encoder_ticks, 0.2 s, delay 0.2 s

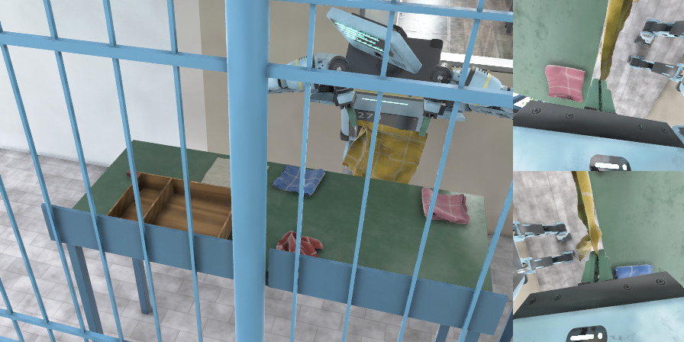R joints 133 44 -65 140 108 -84 9, 324 -92 198, 16 38 -91, 98 0 18, 4. L joints 141 45 -70 139 114 -95 8, 321 146 197, 17 -12 -98, -98 -1 -17, 2. Torso joints 343. Base. Camera 2039 36 1170, -79 -23 -58, -28 96 0
3565,2550,1309,3640,3276,1096,2145,4,3652,2563,1253,3632,3346,964,2141,2,343,0,0,2048

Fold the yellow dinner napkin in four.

3467,2569,1242,3664,3138,1132,2117,6,3561,2578,1183,3663,3206,1004,2126,0,343,0,0,2048
